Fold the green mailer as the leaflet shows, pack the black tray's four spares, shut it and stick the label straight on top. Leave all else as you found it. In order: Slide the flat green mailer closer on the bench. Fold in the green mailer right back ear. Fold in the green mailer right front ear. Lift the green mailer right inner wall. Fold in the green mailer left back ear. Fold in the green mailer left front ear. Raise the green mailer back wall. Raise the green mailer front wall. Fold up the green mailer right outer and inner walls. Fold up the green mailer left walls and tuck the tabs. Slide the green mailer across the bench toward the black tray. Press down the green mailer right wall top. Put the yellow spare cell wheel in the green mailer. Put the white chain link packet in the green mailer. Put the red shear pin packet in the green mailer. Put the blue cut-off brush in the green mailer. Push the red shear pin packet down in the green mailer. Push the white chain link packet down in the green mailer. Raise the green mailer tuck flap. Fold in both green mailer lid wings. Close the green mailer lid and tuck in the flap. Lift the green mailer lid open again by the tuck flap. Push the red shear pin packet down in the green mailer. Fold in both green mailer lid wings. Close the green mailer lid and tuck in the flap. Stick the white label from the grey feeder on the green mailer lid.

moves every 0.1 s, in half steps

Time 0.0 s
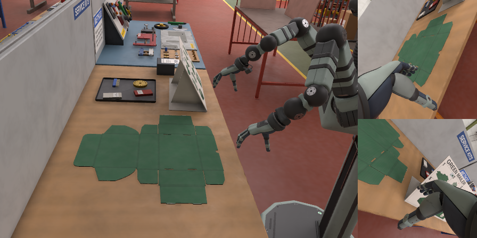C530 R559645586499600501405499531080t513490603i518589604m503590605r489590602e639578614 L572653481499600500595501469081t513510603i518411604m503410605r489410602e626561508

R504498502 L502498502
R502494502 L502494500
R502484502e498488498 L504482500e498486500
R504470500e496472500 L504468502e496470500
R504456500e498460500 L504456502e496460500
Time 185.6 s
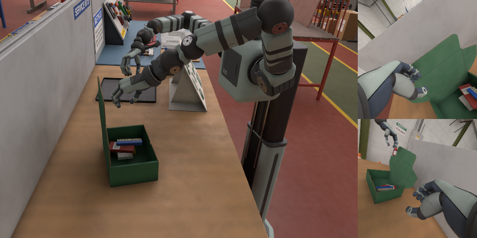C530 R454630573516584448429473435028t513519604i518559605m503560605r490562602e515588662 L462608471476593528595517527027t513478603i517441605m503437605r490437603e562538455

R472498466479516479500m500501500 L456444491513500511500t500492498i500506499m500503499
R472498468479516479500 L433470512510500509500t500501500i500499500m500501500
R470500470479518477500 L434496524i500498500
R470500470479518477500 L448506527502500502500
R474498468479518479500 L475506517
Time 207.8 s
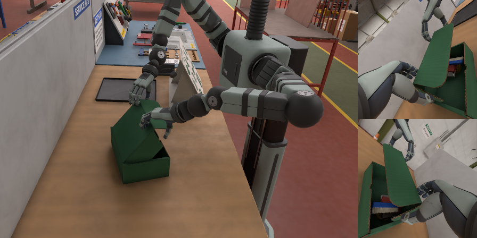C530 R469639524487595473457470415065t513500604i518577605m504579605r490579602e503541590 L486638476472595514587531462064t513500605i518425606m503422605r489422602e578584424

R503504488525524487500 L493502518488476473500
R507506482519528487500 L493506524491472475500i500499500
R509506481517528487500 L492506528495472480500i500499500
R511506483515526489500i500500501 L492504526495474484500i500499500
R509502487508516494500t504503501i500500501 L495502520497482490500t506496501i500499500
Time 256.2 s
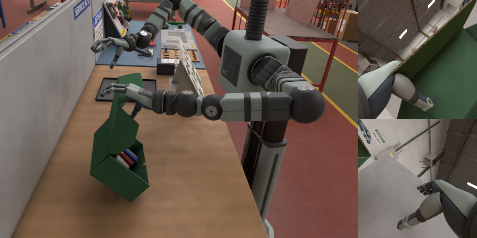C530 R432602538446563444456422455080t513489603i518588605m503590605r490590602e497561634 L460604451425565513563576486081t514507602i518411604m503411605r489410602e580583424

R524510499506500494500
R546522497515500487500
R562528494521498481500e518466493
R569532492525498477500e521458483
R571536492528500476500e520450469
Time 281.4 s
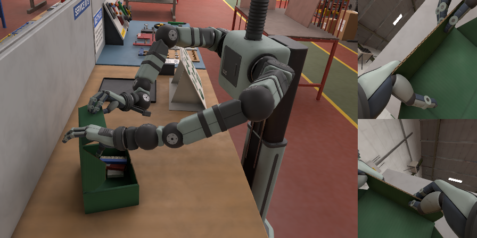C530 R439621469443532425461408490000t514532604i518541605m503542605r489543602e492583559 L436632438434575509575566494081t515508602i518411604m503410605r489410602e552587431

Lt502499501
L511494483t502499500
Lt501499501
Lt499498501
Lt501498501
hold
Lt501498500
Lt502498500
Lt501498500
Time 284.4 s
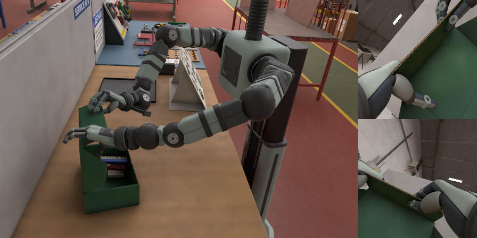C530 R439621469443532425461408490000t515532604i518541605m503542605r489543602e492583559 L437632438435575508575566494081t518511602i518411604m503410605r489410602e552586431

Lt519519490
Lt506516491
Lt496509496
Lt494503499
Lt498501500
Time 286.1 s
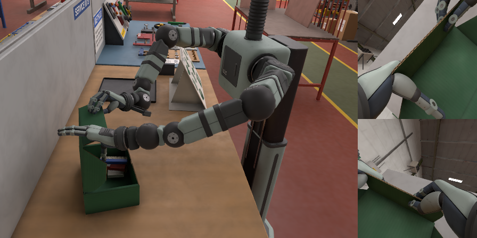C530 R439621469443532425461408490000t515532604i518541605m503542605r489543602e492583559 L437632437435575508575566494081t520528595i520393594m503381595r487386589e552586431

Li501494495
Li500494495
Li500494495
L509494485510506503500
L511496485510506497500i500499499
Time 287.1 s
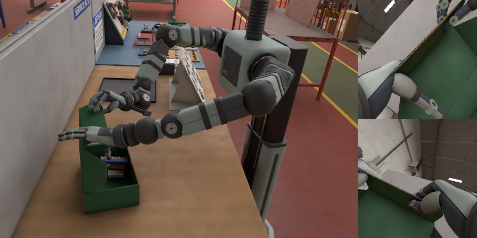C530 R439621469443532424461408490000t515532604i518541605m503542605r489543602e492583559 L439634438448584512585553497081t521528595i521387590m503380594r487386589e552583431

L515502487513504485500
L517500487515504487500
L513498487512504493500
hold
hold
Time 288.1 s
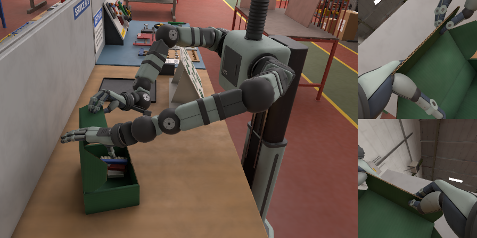C530 R439621469443532424461409490000t516532604i518541605m503542605r490543602e492583559 L441635440457588520589545493081t521528595i521387590m503380594r487386589e551581432

R480504525 L515494483514512505500
R480506527 L515494481516512505500
R478506527 L515492481516514505500
R478506527 L515492479516514507500t500501499
R478506529 L517492479516512507500t498501500
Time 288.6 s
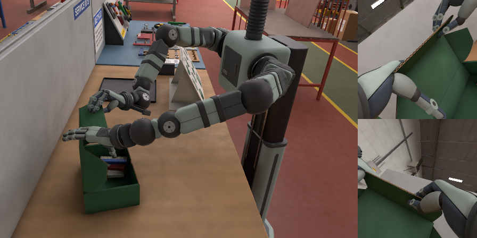C530 R437621471442532426461408490000t517532604i518541605m503542605r489543602e491583560 L442634439459587526588545487081t522528594i521387590m503380594r487386589e550583432

L517492481516512505500t497500500
R497504510 L508496506512516505500
L504498508508514504500
R495504512 L504498508506510502500
L502496506504506500500
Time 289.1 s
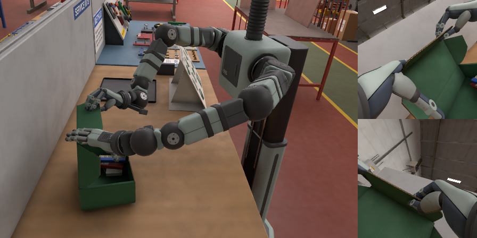C530 R435621473441532426462408490000t516532604i518541605m503543605r489543602e491582561 L444633438460584538585549482081t519528595i521387590m503380594r487386589e551587431

hold
L502498504
hold
L504496502
R502504502 L510486499
L516478495
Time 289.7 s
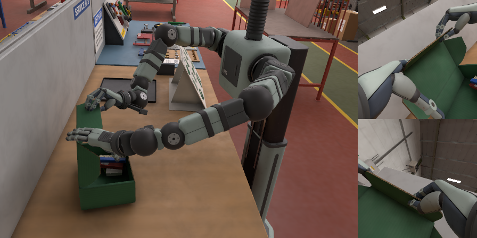C530 R435621473441532426462408490000t516532604i518541605m503542605r489543602e491582561 L445633438460584538585549481081t519528595i521387590m503380594r487386589e552586431

R502506500 L525472491
R502506500 L533468488
R502506500 L543468487
R502506500 L553466485
R502506500t504536477r501495498 L555468485
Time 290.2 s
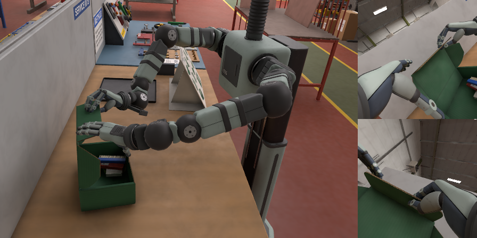C530 R436622471441532426462408490000t516532604i518541605m503543605r489543602e491583560 L453625434460584538585549481081t519528595i521387590m503380594r487386589e562581428

R502506500 L549472489
L528484496
hold
L500498504
L500498504
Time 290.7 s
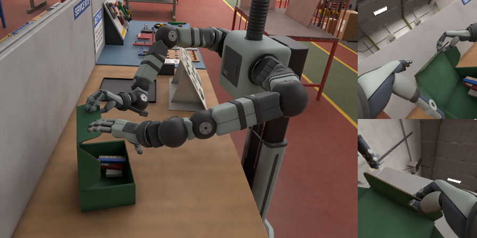C530 R436622471441532426462408490000t516532604i518541605m503543606r489544602e491584560 L462621432460584538585549481081t519528595i521387590m503380594r487386589e569580426

hold
Rt503527486i498484492m501491495r501496498 Lt494481509i498518511m500525510r503526513
Rt501508497i499495498m500497499r500499500 Lt494478510i497532516m500535511r503529513
Rt500499500i500501500m501500500r500501500 Lr502524509
Rm501501500
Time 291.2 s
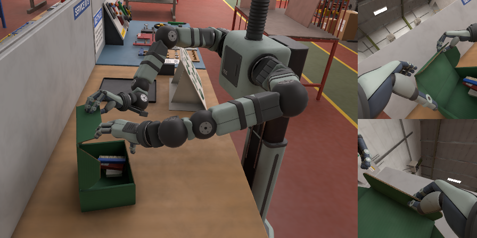C530 R436622471441533426461408490000t516530605i518542605m502543606r489544602e491584560 L462621432461584538585549481081t513509604i518414604m503411605r490412602e569580426

Ri500501500r500501500 Lt499495501m500506501r500506500
R502500504t500501500i500501500m500501500r500501500 Lt500495500m500505500
Rt500498499i500503499m500503499r500503500 Lt500495501i500504500m500502500r500503500
Rt499494499i501512500m500510499r500506500 Lt500483502i499511501m500505500
Rt497491499i500512500m500513499r500510499 Lt500501500i500499500m500501500
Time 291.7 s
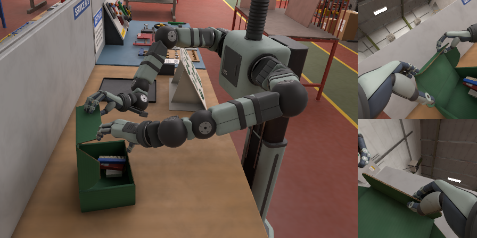C530 R436623471441533426461409490008t516527604i518547605m503548605r489548602e491584560 L461621432461584538585549481065t513499606i518423606m503419605r490418602e569580426

Rt497490500i500512500m500512500 Lt500493500i500502500m500503500
Rt498490500i499510500m500510500r500510500 Lt500507498i500494499m500499500
Rt499490500i500511500m500509500r500511501
Rt499491500i500509500m501508500r500511500
Rt499495500i500506500r500507500 Li500499500
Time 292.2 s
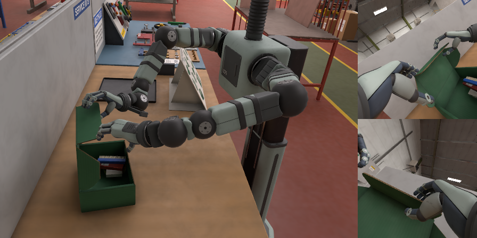C530 R436623471441533426461409490040t513512604i518565605m503565605r489565602e491584560 L461621432461584538585549481069t513501605i517419605m503419605r490419602e569580426

Rt500499500
hold
R504496506
R515490519
R524486531
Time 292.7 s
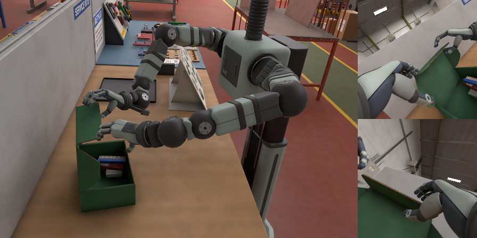C530 R438622473441533426461409490044t513511604i518567605m504568605r489568602e491582561 L461621432461584538585549481070t513502604i517419605m503419605r490419602e569580426

R530484538
R530482538
R528482536
R524486533
R515492521
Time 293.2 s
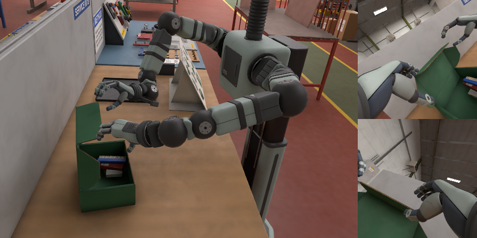C530 R444618481441533426461409490044t513511604i518567605m504568605r489568602e493571562 L461621432461584538585549481070t513502604i517419605m503419605r490419602e569580426

hold
R502500502
hold
hold
R506498506
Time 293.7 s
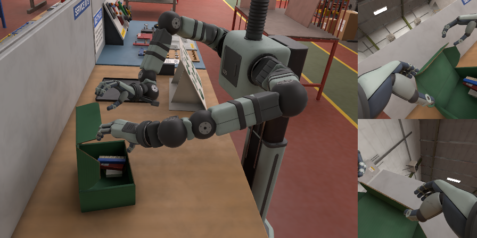C530 R445618482441533426461409490044t513511604i518567605m504568605r489568602e494570562 L461621432461584538585549481070t513502604i517419605m503419605r490419602e569580426

R521496521t500496500i500504500m500503500r500504500
R538494536t500493500i500507500m500507500r500507500
R550502543508498494500t500490500i500510500m500510500r500510500
R552514543517498489500t500489500i500511500m500511500r500511500
R540524530523498485500t500489500i500511500m500511500r500510500e481480547
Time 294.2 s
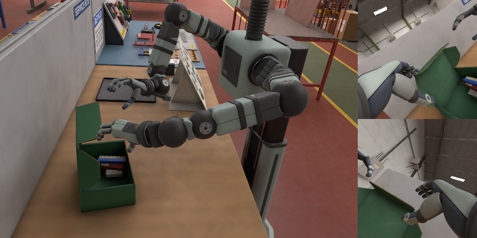C530 R454619490443540428457411484064t513501604i518578605m504578605r489578602e499562560 L462621432460584538585549481070t513502604i517419605m503419605r490419602e569580426

R529530516529496484500t500489499i500508500m500511500r500508500e453498581
R521532509529494484500t500492499i500507499m500508500r500509500e444512595
R522532507529492482500m500505500r500506500
R524532507529494482500
R524530507529494484500t500499500
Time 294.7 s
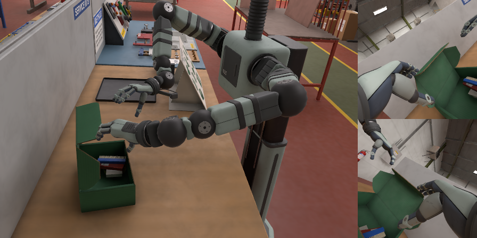C530 R461630493455567441445427460080t513490603i518589604m504589605r489590602e487565583 L461621432461584538585549481070t513502604i517419605m503419605r490419602e569580426

R522532507531494484500e477532543
R520534507531496484500e485528523
R515536509531496482500e494516502
R515536509531496482500e501504486
R520534507531496484500e503500476
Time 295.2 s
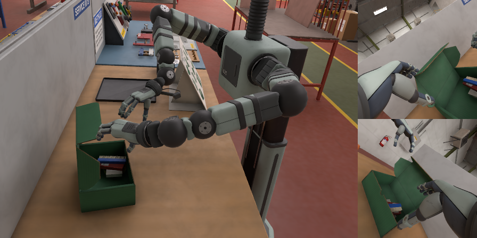C530 R467641495473589464436455438080t513489603i518589604m504590605r489590602e484570588 L461621432461584538585549481070t513502604i517419605m503419605r490419602e569580426

R520534507531496484500e506500470
R518534507529496484500e506502470
R516530507527496486500
R510516507517498491500
R504504504
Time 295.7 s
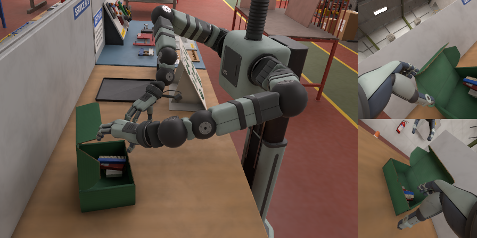C530 R471649497485597484434478429080t513489603i518589604m504590605r489590602e486569582 L461621432461584538585549481070t513502604i517419605m503419605r490419602e569580426

hold
hold
B501503500
B505512499
B510524497
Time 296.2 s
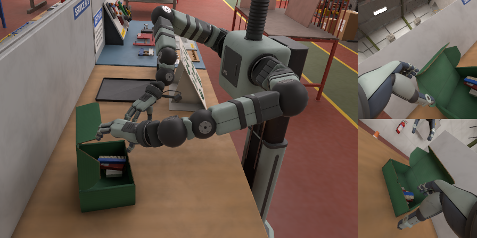C530 R470648495485597483433477429080t513489603i518589604m504590605r489590602e485569580 L461620430460584538585549481070t513502604i517419605m503419605r490419602e569580424

B514536496
B517545495
B519549495
B519549495
B518545495
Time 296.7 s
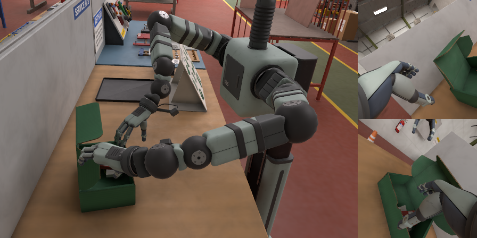C530 R467649468484598484432478430080t513489603i518589604m504590605r489590602e484570556 L456621403461584539585549480070t513502604i517419605m503419605r490419602e564580399

B515538495
B511528496
B507516498
R504496508
hold
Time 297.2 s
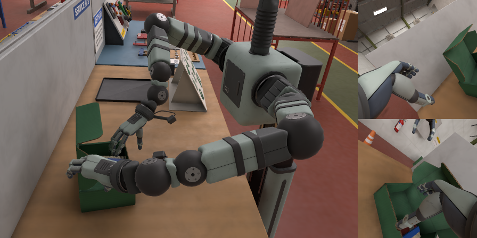C530 R465649458484597484432478431080t513489603i518589604m504590605r489590602e483569544 L454621393462584539585549479070t513502604i517419605m503419605r490419602e562579385

hold
hold
hold
hold
hold
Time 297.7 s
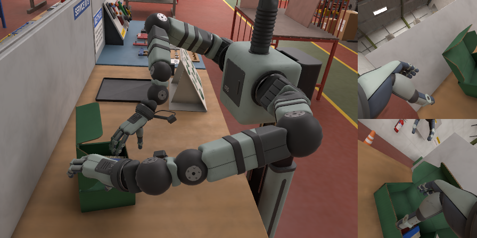C530 R465649458484597484432478431080t513489603i518589604m504590605r489590602e483569543 L454621394462584539585549479070t513502604i517419605m503419605r490419602e561580385

hold
hold
hold
R480506493
R459514486
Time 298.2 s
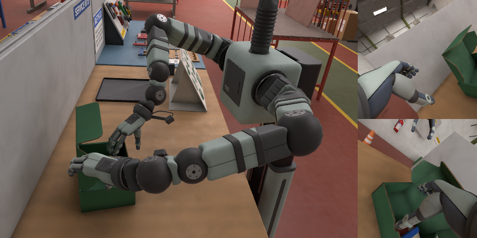C530 R462650457484597484431478431080t513489603i518589604m504590605r489590602e482570543 L454621394462584539585549479070t513502604i517419605m503419605r490419602e561580385

R449522483
R451526485
R466538492
R484552497
R496558502
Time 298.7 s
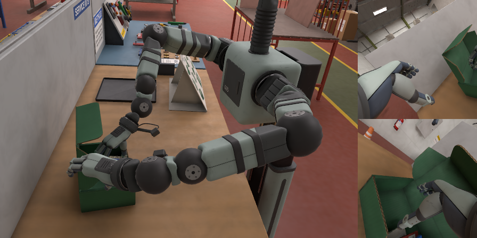C530 R453659454484598484432478431080t513489603i518589604m504590605r489590602e481578539 L454621394462584539585549479070t513502604i517419605m503419605r490419602e561580385

R502558504
R504554504
R502548504e496542496
R502540506
R502532508
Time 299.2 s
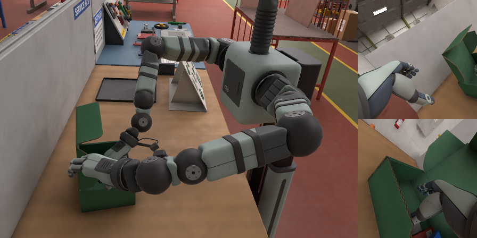C530 R453675455484597484432478431080t513489603i518589604m504590605r489590602e480589538 L454621394462584539585549479070t513502604i517419605m503419605r490419602e561580385

R504528508
R504526506
R502514504
R500502504
hold
hold
